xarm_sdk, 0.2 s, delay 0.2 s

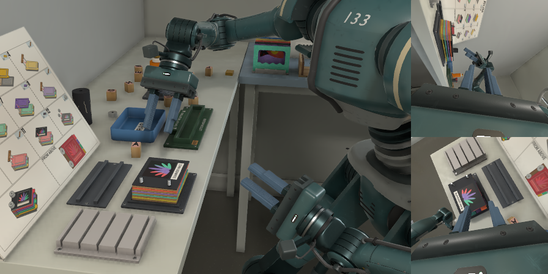R 431 -140 115, 35 44 -82, 79 -62 1, 40. L 295 74 92, 59 -73 34, -30 19 93, 24. Base. Camera 572 788 517, -23 -88 -42, -97 25 2
right.set_servo_cartesian([431.0, -140.2, 115.4, 179.5, -34.6, 52.3])
right.set_gripper_position(306)
left.set_servo_cartesian([294.7, 73.7, 91.5, 69.9, -6.2, 41.0])
left.set_gripper_position(185)
base.move(0.0, 0.0, 0.0)

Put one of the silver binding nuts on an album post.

right.set_servo_cartesian([431.3, -140.0, 115.2, 179.6, -34.5, 52.2])
left.set_servo_cartesian([294.8, 73.8, 91.4, 69.9, -6.2, 41.0])
base.move(0.0, 7.3, -5.3)
